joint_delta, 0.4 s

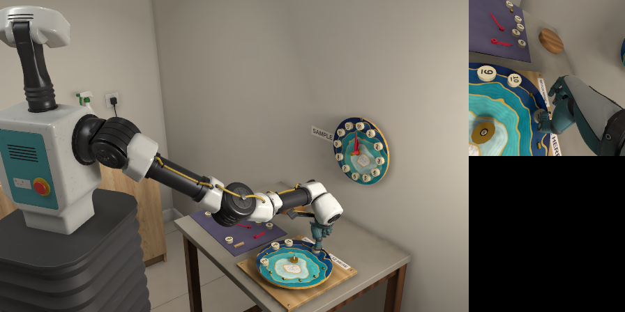R joints 22 49 46 76 -59 -59, 424 -607 845, -1 0 -100, 96 29 -1, 22, tips 16 21 108, 17 73 107, 7 44 74, -10 40 66, -21 39 60. Torso joints 439. Base. Camera -821 -797 1729, 85 32 -41, 34 -94 -4

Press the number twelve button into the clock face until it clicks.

R398519670492528635502t500499499i500501500m500500500r500500500l500500500 B500500500
